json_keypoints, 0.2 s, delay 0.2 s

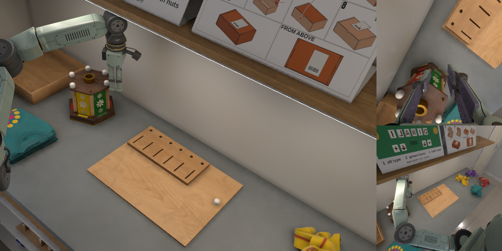R 784 82 191, 0 0 -100, -84 -55 0, 36. Base. Camera -28 -775 1025, 63 41 -66, 61 -79 9
{"arm": {"points": [784.0, 81.1, 310.9, 807.7, 97.0, 191.0, 761.0, 66.3, 190.8]}, "base": [0.0, 0.0, 0.000]}

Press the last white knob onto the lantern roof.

{"arm": {"points": [769.6, -22.8, 283.7, 793.0, -7.3, 163.7, 746.3, -38.0, 163.6]}, "base": [0.1, 0.0, 0.000]}
